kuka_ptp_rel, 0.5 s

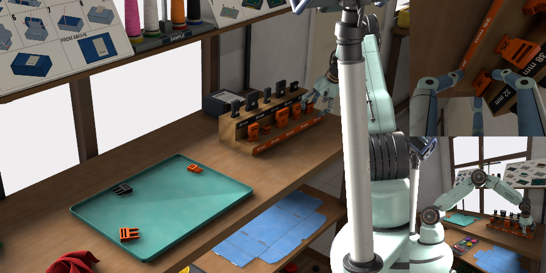R joints 53 40 79 -136 -44 101, 446 -478 61, 45 -2 -89, 89 -3 45, 60, tips 0 -38 147, 33 19 147, -33 20 147. Torso joints 162. Base. Camera -492 1137 879, 61 -65 -46, -73 -68 -1

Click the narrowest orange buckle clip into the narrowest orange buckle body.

PTP_REL {A1 -0.17, A2 -4.55, A3 4.04, A4 1.40, A5 1.29, A6 -1.01}
